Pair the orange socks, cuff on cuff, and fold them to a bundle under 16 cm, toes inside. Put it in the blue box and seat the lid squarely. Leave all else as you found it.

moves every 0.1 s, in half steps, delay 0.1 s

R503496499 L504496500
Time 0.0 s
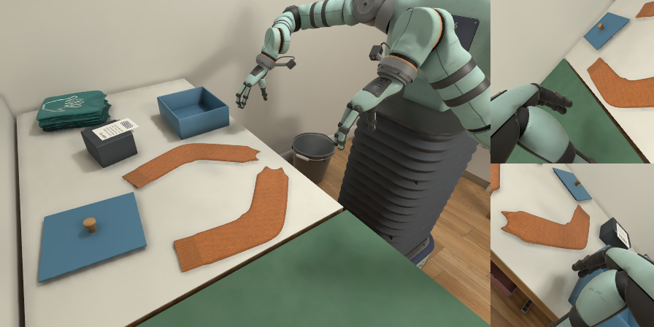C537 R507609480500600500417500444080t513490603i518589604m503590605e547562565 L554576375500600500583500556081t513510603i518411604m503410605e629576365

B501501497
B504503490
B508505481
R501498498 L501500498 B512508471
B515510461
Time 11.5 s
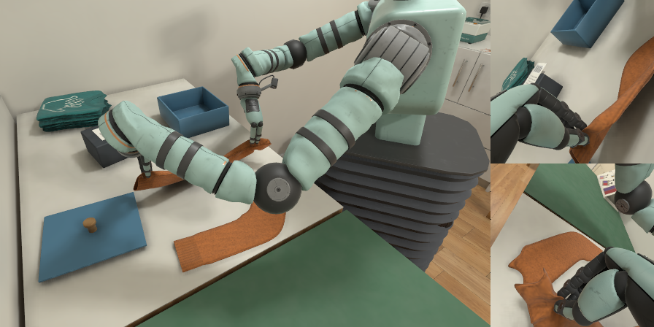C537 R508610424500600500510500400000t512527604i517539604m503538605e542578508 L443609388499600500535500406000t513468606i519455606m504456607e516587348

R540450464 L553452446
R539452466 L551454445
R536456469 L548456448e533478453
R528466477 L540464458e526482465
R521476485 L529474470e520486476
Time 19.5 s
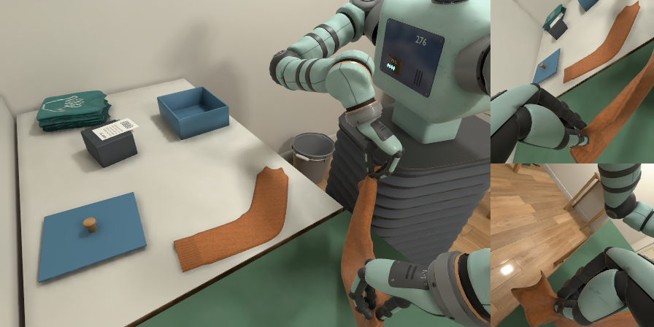C537 R567594368500600500565500424000t513527604i517539604m503538605e529570451 L542594298500600500583500443000t512468606i519455606m504456607e622580305

hold
hold
hold
R494496510500496500500 L487496512
R481494521500490500500 L470494523
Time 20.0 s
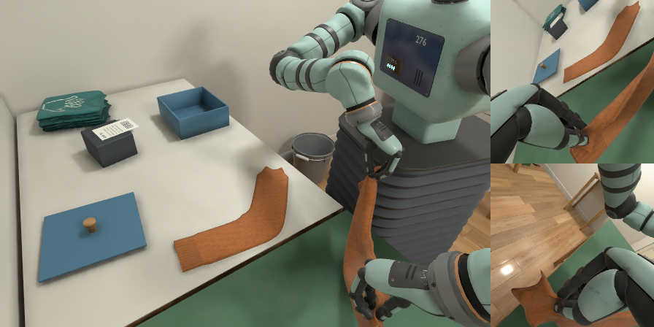C537 R567594368500600500565500424000t513527604i517539604m503538605e529570451 L542594298500600500583500444000t512468606i519455606m504456607e622580305

R467494534500482500500 L449494538500502500500
R457492545500476500500 L431494550
R450490551500474500500 L421492555500502500500e424506513
R447492552500472500500 L417492558499502502500e415506519
R445502554500472500500 L417492560499502502500e416504523
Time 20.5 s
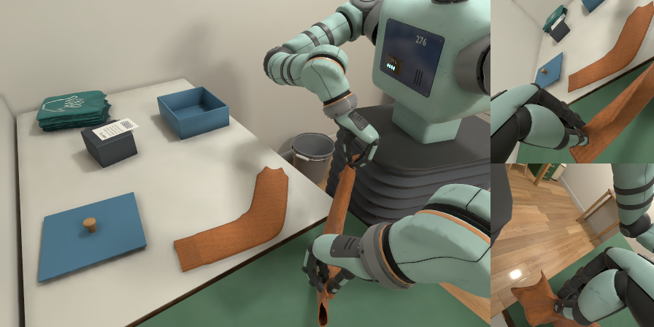C537 R557593377500600500578500437000t513527604i517539604m503538605e524569458 L526594309501600500582499442000t512468606i519455606m504456607e608580306

R445514554502474501500 L417492560e414502529
R446530550502476501500 L417496560499502502500
R447542544500480500500 L417506558
R450548541500486500500 L424528556501502503500
R452548539501490503500 L431546555
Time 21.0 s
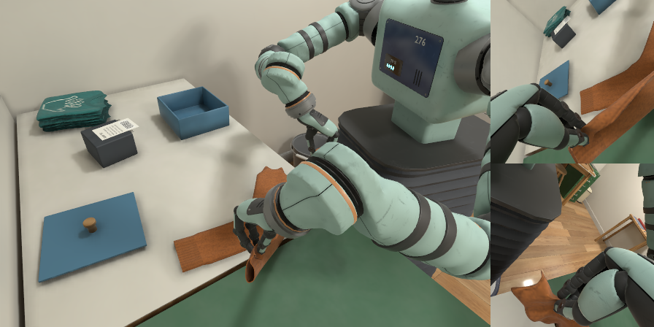C537 R541600390501600499590499457000t513527604i517539604m503538605e522572469 L503594324501600500580499441000t512468606i519455606m504456607e585580314

R456546536501494503500 L437556551499502502500
R459544533 L443558548
R459544533 L446556545
R461542534 L450556541
R464540531 L452554539
